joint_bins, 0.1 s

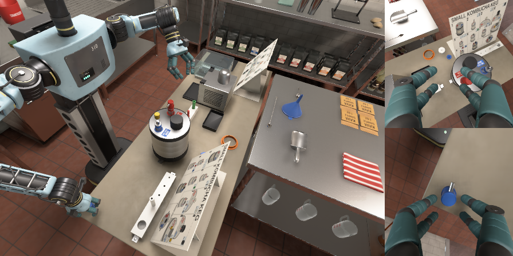R joints 63 89 -99 109 77 -56 -5, 337 -432 817, 0 1 -100, 88 48 0, 42, tips 19 -29 131, 19 29 131, -19 29 131, -19 -29 131. L joints 94 60 -69 123 -96 81 -52, 482 149 1180, 51 -26 -82, -45 -89 1, 41, tips 18 29 131, 19 -29 131, -19 -29 131, -19 29 131. Torso joints 743. Base. Camera 780 -489 1682, -22 59 -78, 90 42 7

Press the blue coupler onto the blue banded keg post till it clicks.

127 127 128 127 128 129 128 96 128 128 128 128 128 128 128 128 128 128 128 128 128 128 128 128 128 128 128 95 128 128 128 128 128 128 128 128 128 128 128 128 128 128 128 128
